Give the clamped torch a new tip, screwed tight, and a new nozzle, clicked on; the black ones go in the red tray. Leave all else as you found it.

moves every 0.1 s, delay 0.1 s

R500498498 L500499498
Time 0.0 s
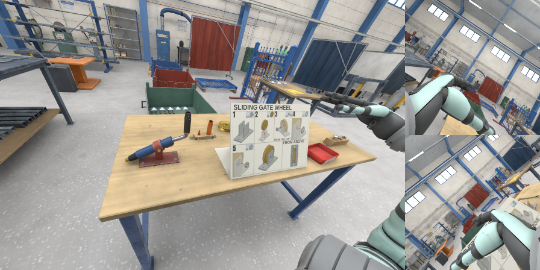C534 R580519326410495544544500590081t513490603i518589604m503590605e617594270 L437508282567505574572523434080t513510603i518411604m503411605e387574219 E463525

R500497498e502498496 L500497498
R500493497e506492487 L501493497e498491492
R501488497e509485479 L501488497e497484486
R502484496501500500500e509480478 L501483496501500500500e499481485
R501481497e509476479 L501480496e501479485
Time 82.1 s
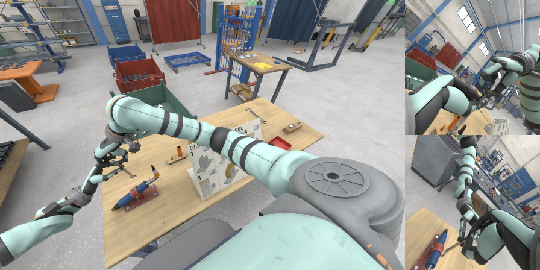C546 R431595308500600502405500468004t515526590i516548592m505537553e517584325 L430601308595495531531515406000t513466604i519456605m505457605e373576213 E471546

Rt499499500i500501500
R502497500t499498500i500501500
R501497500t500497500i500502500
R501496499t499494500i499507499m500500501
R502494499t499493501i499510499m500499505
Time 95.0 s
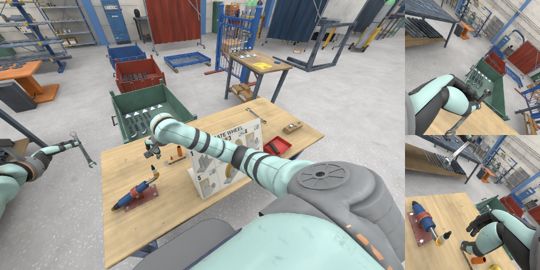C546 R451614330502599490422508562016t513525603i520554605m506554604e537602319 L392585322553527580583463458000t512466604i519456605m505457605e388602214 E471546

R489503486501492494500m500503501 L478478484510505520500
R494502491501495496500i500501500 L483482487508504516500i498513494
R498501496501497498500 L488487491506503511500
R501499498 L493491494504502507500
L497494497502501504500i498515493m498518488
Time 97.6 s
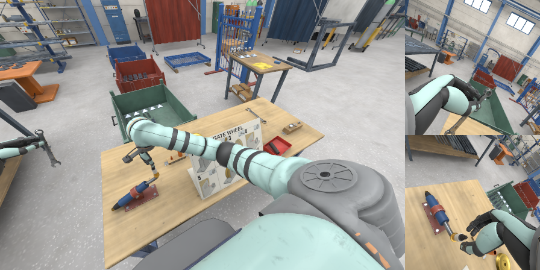C546 R447621325524594475434535567022t513521605i520556605m506557605e522597319 L381575314550531581585499448000t512466604i523456605m505457605e383596201 E471546

R504510500500518500500e501500501
R503507500500512501500
R502503499501506500500
R501499499501502500500
R501498500 Li494512494
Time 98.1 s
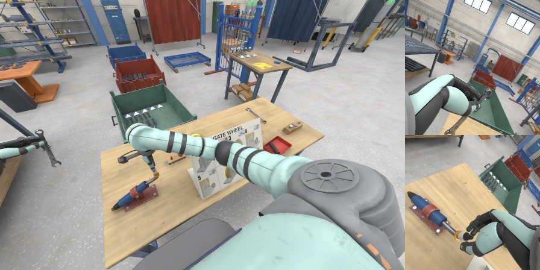C546 R447627325518593467456538581022t513521605i520556605m506557605e522596320 L381575314550531581585499448000t512466604i523456605m505457605e383596201 E471546

hold
Rt500505500i500498500m500497500 Lt504472484i495514493
Rt500507500i500496500m500495500 Li497517492m498518488
Ri500496500m500495500
Rt500506500i500495500m500495500 Li498518491
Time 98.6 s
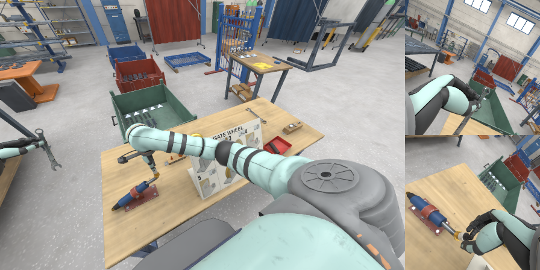C546 R447627325518593467456538582017t513525605i520555605m506554605e522596320 L381575314550531581585499448000t514466604i518455605m505458605e383596201 E471546

Rt500506500i500495500m500499500
Rt500506499i500495500
Rt500501499i500495500 Lt502472484i497516492
Rt500505499i500499500m500497499
Rt501509497i499497498m500494498
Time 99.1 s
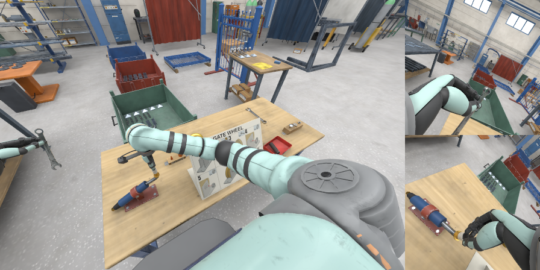C546 R447626325518593467456537582009t513530605i520549606m506553606e522596320 L381575314550531581585499448000t514466604i519455605m505458605e383596201 E471546

Rt501511497i499497498
R501499499500498500500 Li497517492
R501499499500489500500i499496499
R500499498499477500500t501511496m499494497
R500499497499462500500i499495498m499493497 Lt501471484i496512494
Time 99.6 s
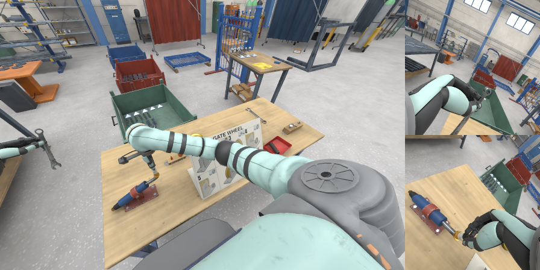C546 R447627325521593469450537578008t513531605i520549605m506552606e522596320 L381575314550531581585499448000t514467604i521456605m505458605e383596201 E471546

R500499497500451500500t501513495 Li496510495
R500499496500447500500i499494498
R501498496499447500500e497499499 Li495508496
R501498496499446500500e494499498
R502499496500446500500e492497499 Lt503470484i495510495
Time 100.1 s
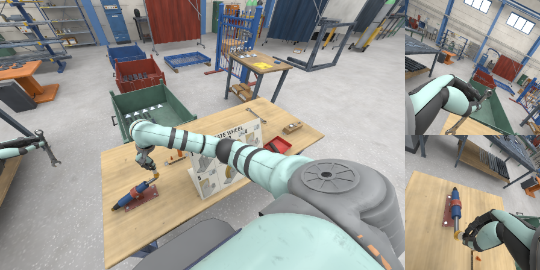C546 R447627324538592496408538510007t513531605i521550605m505552606e523595321 L381575314550531581585499448000t513467604i522457605m505457605e383596201 E471546

R503498496500447500500e491495499 Li496512494
R503498497500446500500e490492500
R504499497500446500500e490486505
R504498497500447500500 Li495509496
R504498498500447500500
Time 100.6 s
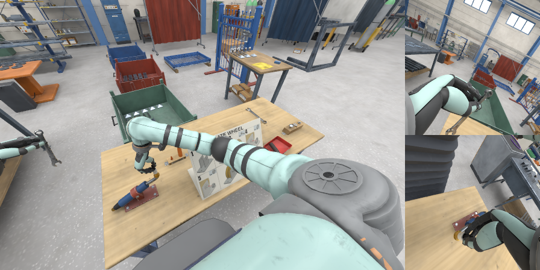C546 R447627324522593530445537426007t513531605i521549605m505552606e519591322 L381576314550531581585499448000t513467604i523458604m505457605e383597201 E471546

R505498499500446500500e489487503
R505498499500446500500e490485504 Li495511495
R505498500501447500500e492486504
R504498501501447500500e493485505 Li495513494
R504498501500446500500t500512496i498495498e494488504
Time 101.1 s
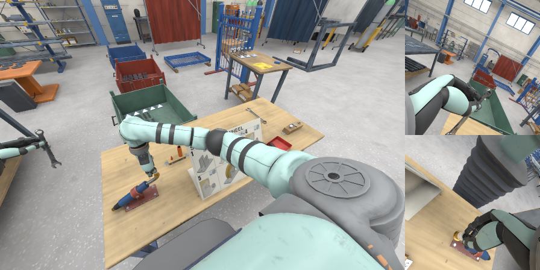C546 R447627324485593534536537414007t514531605i521549605m505551606e514584323 L381576314550531581585499448000t513467604i521456605m505458605e384597201 E471546

R504498502500447500500t500510497i499496499m501495498e496494501
R503498502501447500500e499493502
R503499503501447500500e501490505
R502499503500447500500m500495498e503493505
R501499503500446501500e505498504
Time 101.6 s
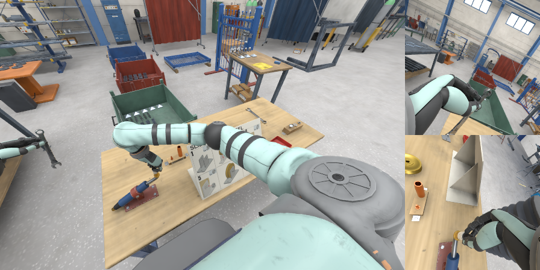C546 R447627325463593505592537487007t514531605i521549606m505552606e513579326 L381575314550531581585499448000t513467604i520456605m505458605e383597201 E471546

R501499503500448501500t500511496i498495498m500494497
R501499502500458500500
R500499501500470500500t500512496
R501498500500484501500t500513496i499494498
R501499500
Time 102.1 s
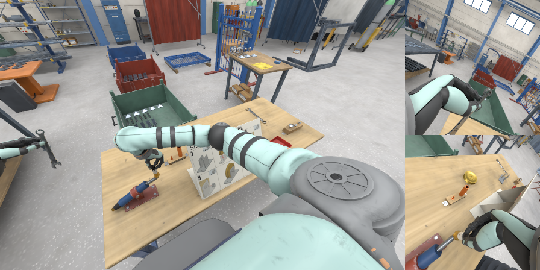C546 R447627325473593475570537561007t514531605i520550605m505551605e516582326 L381576315550531581585499448000t513467604i520456605m505458605e383597201 E471546

Rt500511496i499495498
Rt499510496m500495498
Rt500508498i499497499m500496499
R501498500500501500500t500503500i500499500m500499500
Rt500499500i500501500m500501500
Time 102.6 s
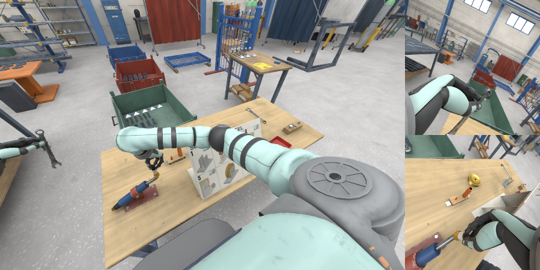C546 R447627325473593474568537564007t514531605i521549605m505552605e516583326 L381576314550531581585499448000t513467604i520456605m505458605e383597201 E471546

R501499500500501500500m500501500
R501499500500503501500t500498500i500503500m500502500
R502499499500512501500t500498500i500503500m500503500
R503499498500522500500t500493500i500506500m500506500
R502498498500536500500
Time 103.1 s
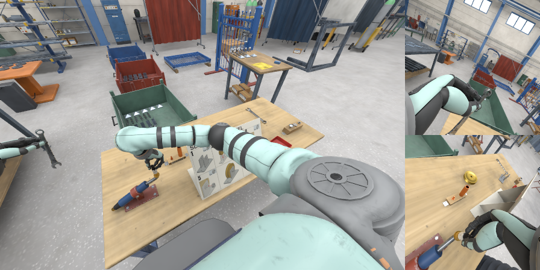C546 R447627325469593478576538554013t514528605i521552605m505554606e516582326 L381576314550531581585499448000t513467604i520456605m505458605e383597201 E471546

R502498497500548500500t499495499m501502500
R502498497500552500500i499501500e493487502
R502498497500553500500m501499500
R501498497500553500500m500499500
R501498498500553500500
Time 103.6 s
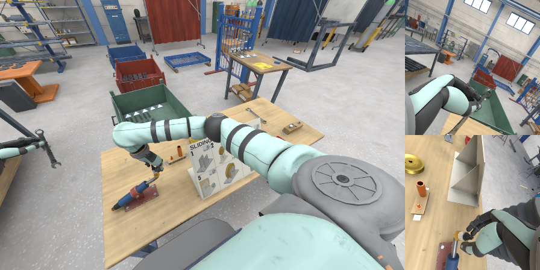C546 R447626324465593512588537471022t513522604i520556605m506557606e513574328 L381575314550531581585499448000t513467604i520456605m505458605e383596201 E471546

R501499498500553500500
R500499498500554500500
R499498498500554500500
R499498499500553501500
R499498499500553501500
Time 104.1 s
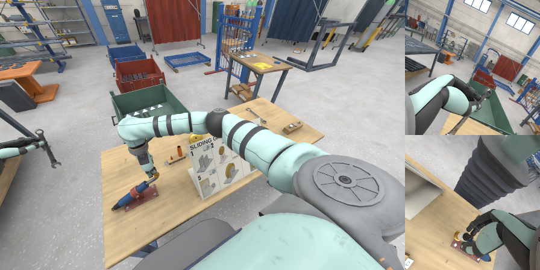C546 R447626324493593537520538409022t513522604i520556605m505557606e514570330 L381575314550531581585499448000t513467604i520456605m505458605e383596201 E471546

R499499500500553500500
R500499501500553500500
R500498500500553501500e511500505
R500498501500553501500
R500499502500553500500
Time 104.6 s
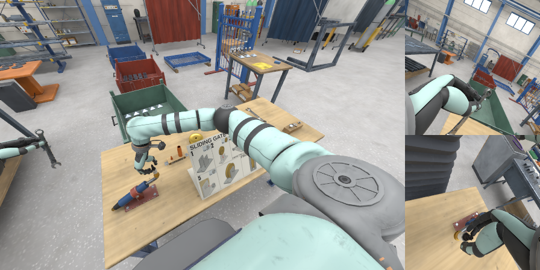C546 R447626324528592526432538437022t513522604i520556605m505557605e520569333 L381575314550531581585499448000t513467604i520456605m505458605e383597201 E471546

R501499502500553500500
R501498502500553501500
R501499501500554501500
R502499502500554500500
R503498502500553500500
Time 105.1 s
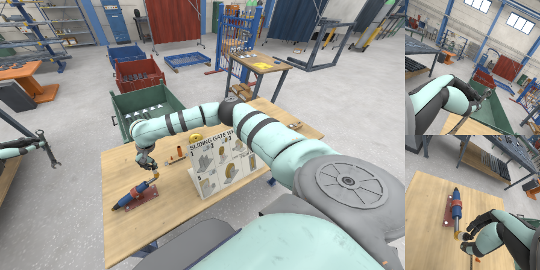C546 R447627325537593490411538526022t513522604i520556605m505557606e524563336 L381576314550531581585499448000t513467604i520456605m505458605e383597201 E471546

R503498501500552501500
R503498500500542501500
R502498500500530500500
R502498500500516500500
R502499500500505500500
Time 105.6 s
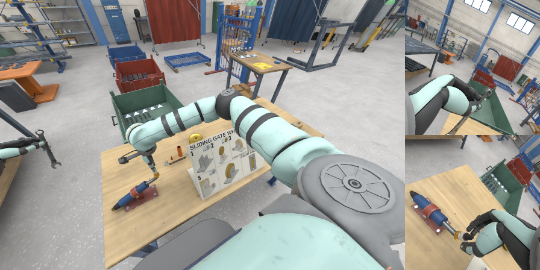C546 R447626325519593467455538581022t513522604i520556605m505557606e521557336 L381576314550531581585499448000t513467604i520456605m505458605e383597201 E471546

hold
hold
Rt500502500i500498500m500497500
Rt500504500i500495500m500494500
hold
Rt500504500i500495500m500494500
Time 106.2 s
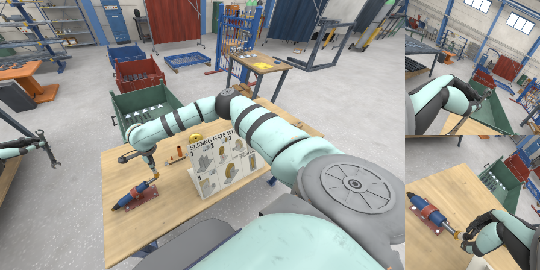C546 R447627325518593467456538581016t513524604i520553605m505553606e521557336 L381575314550531581585499448000t513467604i520456605m505458605e383597201 E471546

Rt500503500i500495500m500499499
Rt500503500i500495500
Rt500503500i500495500m500500499
Rt500504500i500499500
Rt500501500i500498499
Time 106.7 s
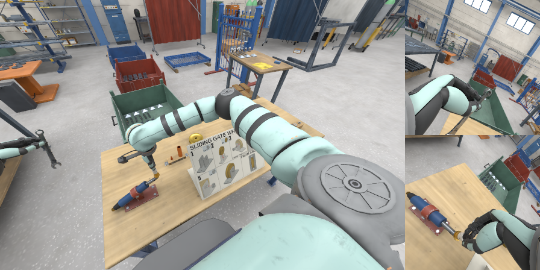C546 R447626325518593467456538581009t513528604i520548606m505552605e521557336 L381576314550531581585499448000t513467604i520456605m505458605e383597201 E471546

Rt500503499i499496498m500498499
Rt500507498i499493498m500496499
hold
R502498499500498500500
R501499498500489500500t500507497i498494498m500496498
R501499498500477500500t500506498i498495498
R501499497500462500500t500507497i498494498
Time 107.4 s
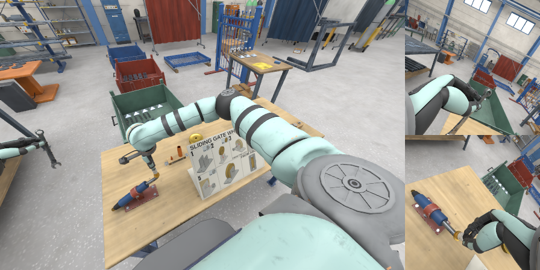C546 R447626325522593470446538575008t513530604i521548606m505552605e521557336 L381576314550531581585499448000t513467604i520456605m505458605e383597201 E471546

R500499497499451500500t501508497m500495498
R501499497499447500500t501509497i498493497
R502498496500446501500
R502498496500447500500
R503499497500447500500
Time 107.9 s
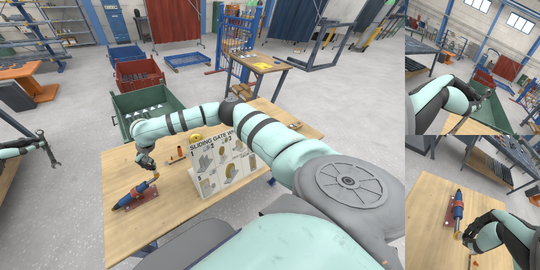C546 R447626324537593500407537501008t513530604i520548606m505552605e524564336 L381576314550531581585499448000t513467604i520456605m505458605e383597201 E471546

R503499497499446500500t500508498
R504499497500446500500t501509497
R504498498500446500500t500508497
R504498499500446500500t501507497i499494498m500496498
R505499499500447500500t500506498
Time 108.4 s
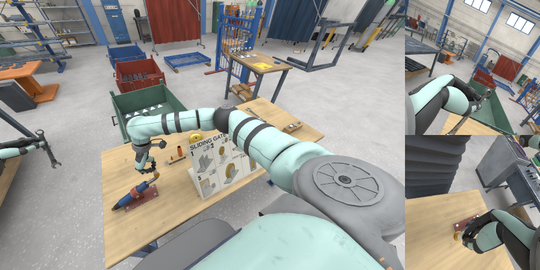C546 R447626324519593532453537420008t513530604i520548606m505552605e520569333 L381576314550531581585499448000t513467604i520456605m505458605e384597201 E471546

R505499499501446500500t500507498
R504498500501446500500t500506499m500496499
R504498501500447500500
R504498501500447500500t501507498
R503499502501447500500t501509497m500495498
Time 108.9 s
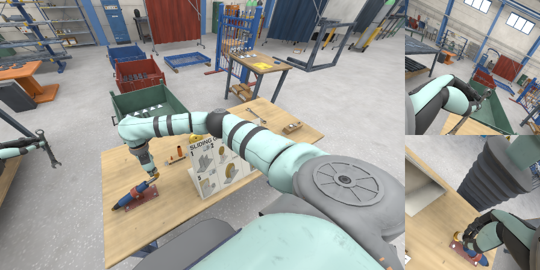C546 R447626324482593532544537418007t513529604i520546605m505552605e514571330 L381575314550531581585499448000t513467604i520456605m505458605e383597201 E471546

R503499502501447500500t501508497i499497499
R503499502500447500500
R502499502500447500500t500507498
R501499502500446501500m500496498e503513497
R501499502500447501500m500495498
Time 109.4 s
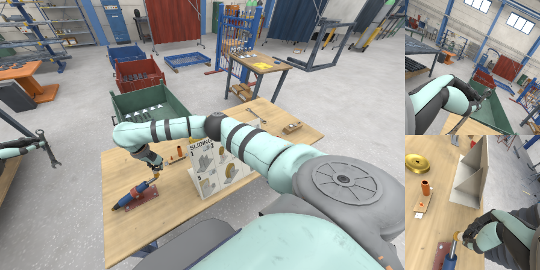C546 R447626325463593501593537497007t513530604i520546605m505552605e513573329 L381576314550531581585499448000t513467604i520456605m505458605e383597201 E471546

R500499502500449501500t500509497i499496499e507520495
R500499501501458500500
R501499500501470500500t500510497i499495498m499496499
R501499499500484501500
Ri499495498
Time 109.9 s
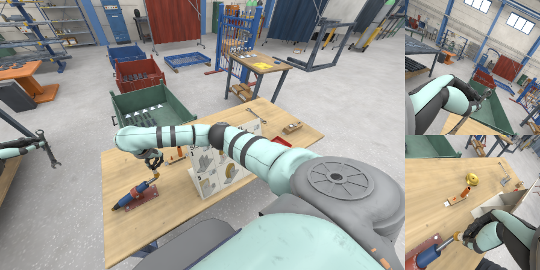C546 R447626325473593475569537563005t513530604i520545605m505549604e516581327 L381576314550531581585499448000t513467604i520456605m505458605e383597201 E471546

hold
hold
R502499498500501500500t500508498i499496499m500498499
R502499498500502500500t500503500i500499500m500499500 Lt504470483i496514493m498517489
Rt500499500i500501500m500501500
R502499499500503501500t500499500m500502500
